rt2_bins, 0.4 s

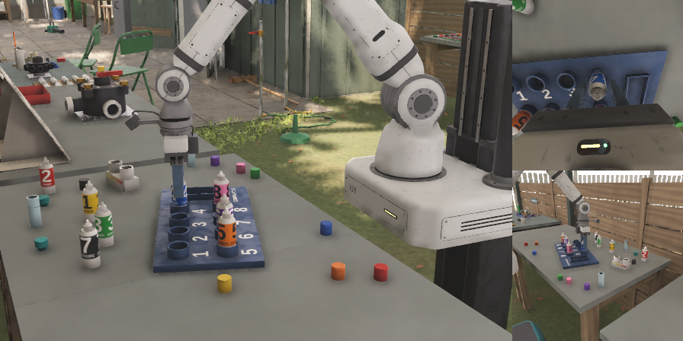R 549 -112 910, -1 0 -100, -26 -97 0, 44. Base. Camera 857 1158 1383, -34 -89 -32, -93 36 -1

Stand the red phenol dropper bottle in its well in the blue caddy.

0 134 121 174 127 126 128 133 128 128 128
